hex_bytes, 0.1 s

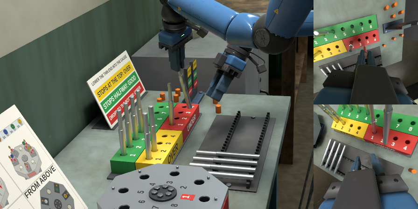R 124 552 1417, -53 81 -25, -25 14 96, 34. L 25 467 1459, 0 96 26, 67 -20 72, 10. Base. Camera 681, -3 37 93, 100 8 0

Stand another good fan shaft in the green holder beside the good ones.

7C675185F8037758ABA338367F48268C885F828EC9800800800
